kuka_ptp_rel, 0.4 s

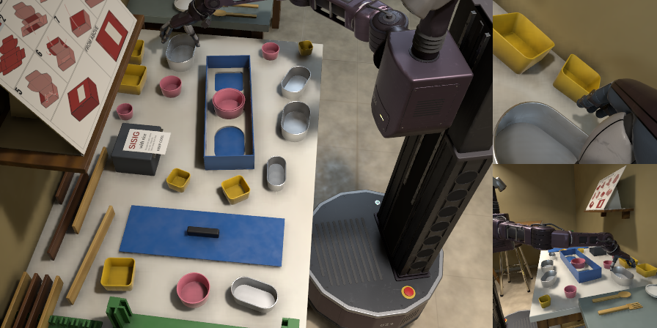R joints 81 63 -88 59 84 -41 15, 604 -478 70, 9 4 -99, 96 -25 8, 81, tips 13 -16 100, 17 92 103, 3 96 101, -10 96 98, -23 92 83. Torso joints 591. Base. Camera 583 882 1196, -8 -60 -79, -99 14 0

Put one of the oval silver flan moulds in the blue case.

PTP_REL {A1 -0.47, A2 -0.50, A3 -3.07, A4 -0.82, A5 1.67, A6 3.09, A7 -0.02}
SET_thumb({thumb_x 0.1, thumb_y -1.9, thumb_z -1.0})
SET_index({index_x -0.3, index_y 2.8, index_z -0.5})
SET_middle({middle_x 1.0, middle_y 2.0, middle_z 0.1})
SET_ring({ring_x 0.0, ring_y 1.0, ring_z 0.1})
SET_little({little_x 0.5, little_y 0.8, little_z -1.2})
SET_torso({t1 1.2})
